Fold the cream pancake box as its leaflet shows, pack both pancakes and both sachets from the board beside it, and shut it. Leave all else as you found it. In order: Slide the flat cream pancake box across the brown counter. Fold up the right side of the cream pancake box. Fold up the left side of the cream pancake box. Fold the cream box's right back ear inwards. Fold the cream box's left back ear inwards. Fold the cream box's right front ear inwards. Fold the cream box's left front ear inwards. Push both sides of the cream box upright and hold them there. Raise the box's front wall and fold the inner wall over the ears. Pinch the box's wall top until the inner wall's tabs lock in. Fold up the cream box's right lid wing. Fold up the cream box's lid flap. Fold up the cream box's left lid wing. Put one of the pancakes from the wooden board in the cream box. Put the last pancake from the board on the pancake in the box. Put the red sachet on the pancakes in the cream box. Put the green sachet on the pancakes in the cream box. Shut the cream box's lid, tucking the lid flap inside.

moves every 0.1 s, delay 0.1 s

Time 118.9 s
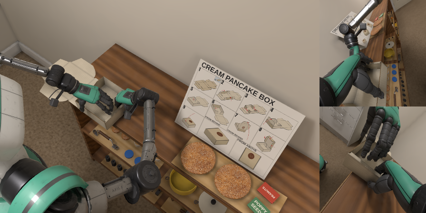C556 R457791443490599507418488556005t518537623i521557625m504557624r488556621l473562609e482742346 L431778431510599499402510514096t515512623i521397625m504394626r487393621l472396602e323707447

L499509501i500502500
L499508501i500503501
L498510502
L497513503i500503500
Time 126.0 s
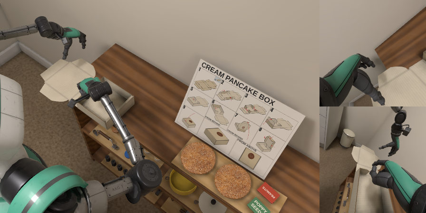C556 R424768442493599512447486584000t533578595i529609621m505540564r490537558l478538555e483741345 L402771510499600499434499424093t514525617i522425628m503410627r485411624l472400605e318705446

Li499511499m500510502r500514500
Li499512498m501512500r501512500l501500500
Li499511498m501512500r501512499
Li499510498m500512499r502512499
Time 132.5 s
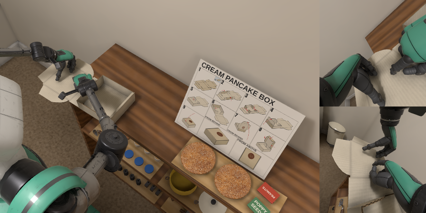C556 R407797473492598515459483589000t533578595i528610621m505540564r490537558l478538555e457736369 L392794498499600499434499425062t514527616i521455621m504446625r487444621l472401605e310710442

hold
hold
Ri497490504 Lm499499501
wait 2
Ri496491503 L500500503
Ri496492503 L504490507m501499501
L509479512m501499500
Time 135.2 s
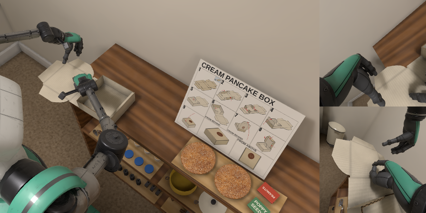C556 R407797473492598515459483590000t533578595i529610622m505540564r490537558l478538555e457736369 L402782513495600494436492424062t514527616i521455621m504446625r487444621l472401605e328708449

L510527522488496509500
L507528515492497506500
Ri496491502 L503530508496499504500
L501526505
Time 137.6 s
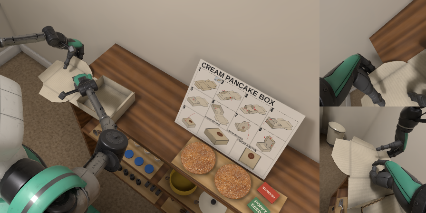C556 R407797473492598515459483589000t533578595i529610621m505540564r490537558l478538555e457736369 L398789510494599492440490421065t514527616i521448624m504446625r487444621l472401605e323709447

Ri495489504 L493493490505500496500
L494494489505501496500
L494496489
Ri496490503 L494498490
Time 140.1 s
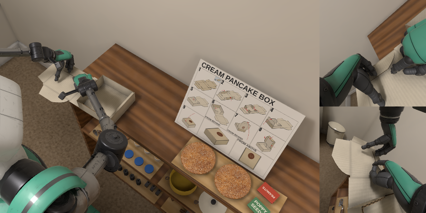C556 R408797473492598515459483590000t533578595i529611621m505540564r490537558l478538555e457736369 L391791499499600499439498421062t514527616i520456620m504446625r487444621l472401605e310708442

Ri497490503 L512489518
Ri497489504 L512497519499500501500m500501500
L512498519498500501500m500502500
L510485515498500501500
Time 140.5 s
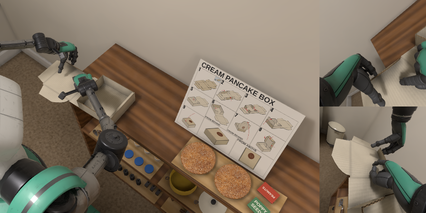C556 R408797473492598515459483590000t533578595i529610621m505540564r490537558l478538555e457736369 L396787506498600497439497421062t514527616i520456620m504444625r487444621l472401605e317708445

L507471512e507489504
L504477507
hold
hold
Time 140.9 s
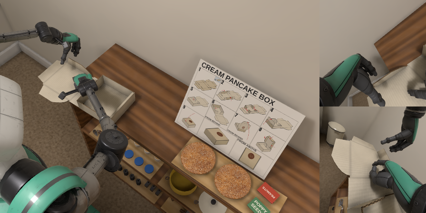C556 R408797473492598515459483590000t533578595i529610621m505540564r490537558l478538555e457736369 L398778510497600496439495421062t514527616i520456620m504445625r487444621l472401605e319705446

hold
hold
Le500504500
Le498511499
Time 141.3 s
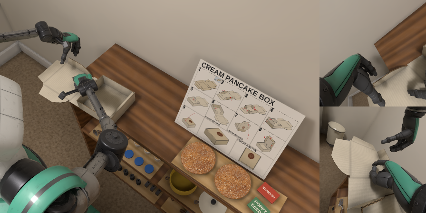C556 R408797473492598515459483590000t533578595i529610621m505540564r490537558l478538555e457736369 L398778510497600496439495421062t514527616i520456620m504445625r487444621l472401605e318705446

Le497515498
Le497518497
L501501501e498516497
Le499516497
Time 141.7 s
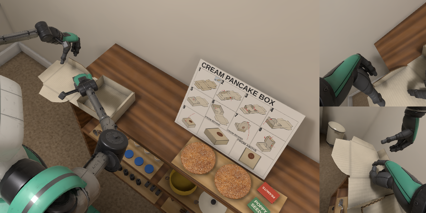C556 R408797473492598515459483590000t533578595i529610621m505540564r490537558l478538555e457736369 L398778510497600496439496421062t514527616i520456620m504445625r487444621l472401605e317711445

Le500517497
L500502501e500518496
L500502500499499500500e501518496
Le502519496
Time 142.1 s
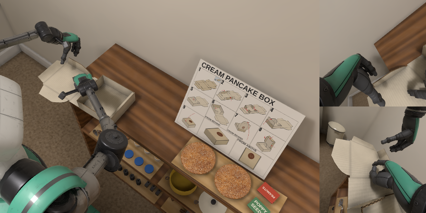C556 R408797473492598515459483590000t533578595i529610621m505540564r490537558l478538555e457736369 L398778510497600496439495421062t514527616i520456620m504445625r487444621l472401605e317720443

L500501501e502520495
Le503520495
L500502501e505521494
Le506522493
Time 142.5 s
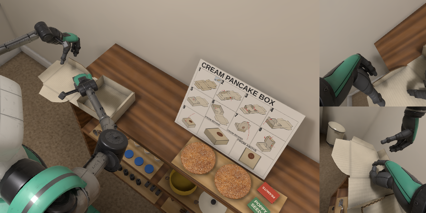C556 R408797473492598515459483590000t533578595i529610621m505540564r490537558l478538555e457736369 L398778510497600496439495421062t514527616i520456620m504445625r487444621l472401605e319728441

Le508523493
Le510524492
Le512524491
Le515524491
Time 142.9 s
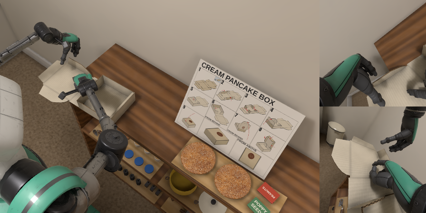C556 R408797473492598515459483590000t533578595i529610621m505540564r490537558l478538555e457736369 L398778510498600496439495421062t514527616i520456620m504445625r487444621l472401605e321736438

L500502500e517525490
L494502498501504499500t501480508i501470505m500480500r500480500l500504502e505520488
L483501496503510496500t501474508i501469505l500509504e483510486
Ri496489504 L475499494505514493500t501478506i500476503m500484500l501510504
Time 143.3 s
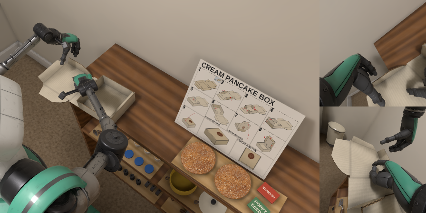C556 R408797473492598515459483590000t533578595i529610621m505540564r490537558l478538555e457736369 L397778509499600498436497423065t514517621i521440624m504435625r487433622l472403606e323746432

L473498493505516492500t501486501l501511502
L473498493505516492500t500487500r500499500l500512501
L474499493505516492500t500488500l500510500
Ri497490503 L474500493505516492500t500487500l500503499
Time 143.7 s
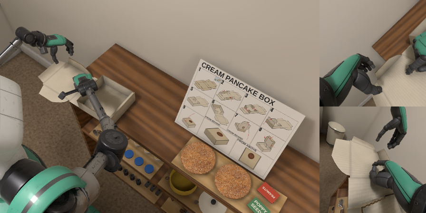C556 R407797473492598515459483590000t533578595i528610622m505540564r490537558l478538555e457736369 L385777506511599504420511441054t515494624i521425625m504425625r487424622l472419610e309745425

L473499493505516492500t500496500i500502500m500501500l500502500
L473500494505516492500t501485499i500508499m500504499
L474501494505516492500t500496500i500499500m501500500l500501500
L474506495505514491500t500491499i500502500m500501500
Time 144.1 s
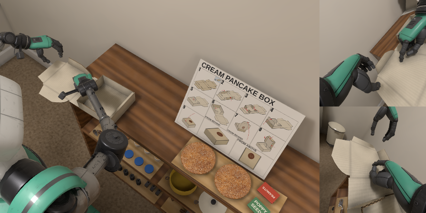C556 R408797473492598515459483590000t533578595i529610622m505540564r490537558l478538555e457736369 L374776503525597508411526463038t516481624i521430625m504427625r487424622l472422610e303747419

L472514498505511489500t499502500i500496500m500498500
L474527502504508489500
L481539505503504490500i500497500
L489543505501501493500
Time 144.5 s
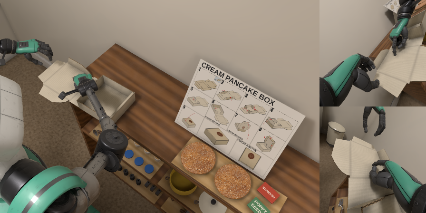C556 R408797473492598515459483590000t533578595i529610622m505540564r490537558l478538555e457736369 L364783503541590511412543478040t515481624i521426625m504425625r487424622l472422609e306753415

L496539502500500497500
L506526497
L517511490
L518500490
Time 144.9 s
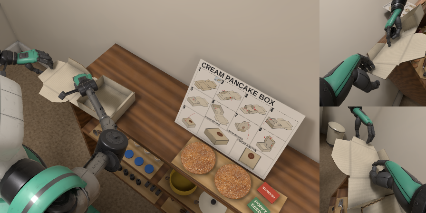C556 R408797473492598515459483590000t533578595i529610622m505540564r490537558l478538555e457736369 L363796503546588511414547479041t515481624i521425625m504425625r487424622l472422609e311756415

L509493496500500503500
Ri498491502 L504489500499500504500
L503487502498500504500t503497500
L504487501498500504500t503496500
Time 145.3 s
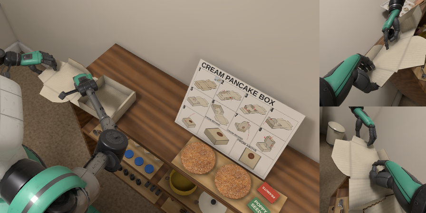C556 R408797473492598516459483590000t533578595i528609622m505540564r490537558l478538555e457736369 L367794500543590511413544479044t513485624i521425625m504425625r487424622l472422609e309756413

Ri498490503 L506487500499500505500t503495500
Ri498491503 L507487499499500505500t503494500
L508488499498499504500t503494500
Ri498490503 L509490498498499504500t502494500
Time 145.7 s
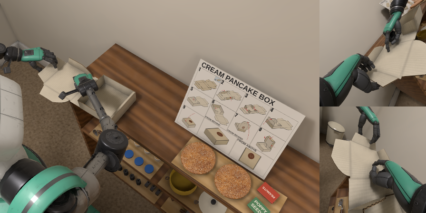C556 R408797473492598515459483590000t533578595i528610621m505540564r490537558l478538555e457736369 L369788500536593509410537478043t516484624i521425625m504425625r487424622l472422609e306753414

L510491496499500504500t501494500
Ri498489504 L511493495499500504500
L512495495499500504500t500495500
L512497495499500504500
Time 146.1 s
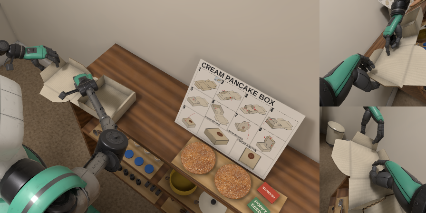C556 R408797473492598515460483590000t533578595i528609621m505540564r490537558l478538555e457736369 L373785498530595508408531477043t515483625i521425625m504425625r487424622l472422609e305751415

Ri498490503 L512498494499500503500t501493499e497495502
L513500494499500503500
Ri499491503 L513502494499500503500
L512504495499500502500
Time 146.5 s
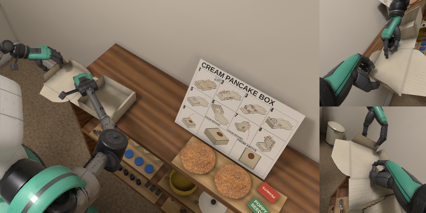C556 R408797473492598516459483590000t533578595i528609622m505540564r490537558l478538555e457736369 L377784495526596507406527477042t514482625i521425625m504425625r487424622l472422609e304750416

L511506495
L509506496t503494499
L506506497
hold
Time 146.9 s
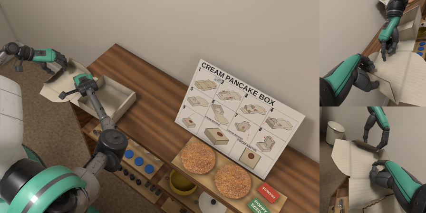C556 R408797473492598516460483590000t533578595i529610621m505540564r490537558l478538555e457736369 L381786492524597506406525477040t514480624i521425625m504425625r487424622l472422609e305751415

Lt504496500
L496500503
L487495508500500498500t504498500
Ri499491503 L481495512501500497500
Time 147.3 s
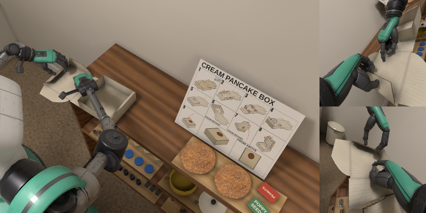C556 R408797473492598516460483590000t533578595i529610621m505540564r490537558l478538555e457736369 L381786492524597506406525477038t515478624i521425625m504425625r487424622l472422609e305751415

L481499513501500496500t501501500
L483496511501500495500t500502500
L483487511500500496500t498504500
L485480510500500497500
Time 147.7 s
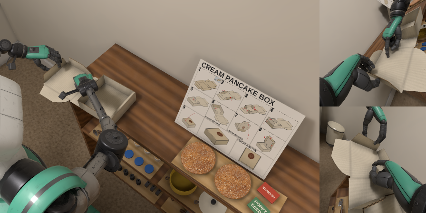C556 R408797473492598515460483590000t533578595i529610621m505540564r490537558l478538555e457736369 L373783498531595508408532477038t517478624i521425625m504425625r487424622l472422609e304750416

L488478508501500498500
L493484505
L497493503t499501500
L500499502
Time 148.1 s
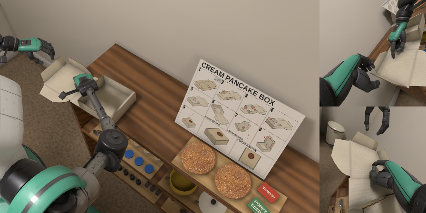C556 R408797473492598515460483590000t533578595i529610621m505540564r490537558l478538555e457736369 L369775500533594509409534478041t516481624i521425625m504425625r487424622l472422609e303748417

hold
hold
L502501492499493501500t500506500i500494500m500494500r500494500l500494500
L504501482498485502500t500512500i500488500m500488500r500489500l500488500
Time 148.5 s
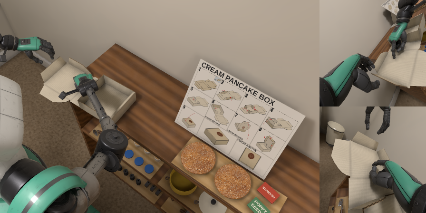C556 R408797473492598515460483590000t533578595i529610621m505540564r490537558l478538555e457736369 L369775499532594509409533474044t515483624i521424625m504424625r487423622l472421609e301748415

Ri498491503 L504501476498482502500t500516500i500485500m500485500r500485500l500487499
L504500476498482502500l500492498
L505500477498483502500t500506500l500496499
L506501478497483503500
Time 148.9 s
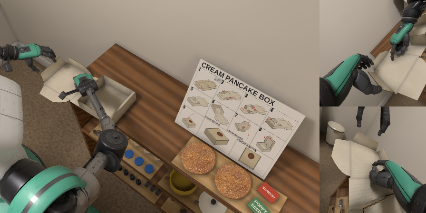C556 R408797473492598515460483590000t533578595i529610621m505540564r490537558l478538555e457736369 L371775489526596515418530450074t515498624i521409625m504409625r487408622l473409609e295750402

L506501478497483503500
L505500478498483502500
L505501478498483502500
L504504479498483502500
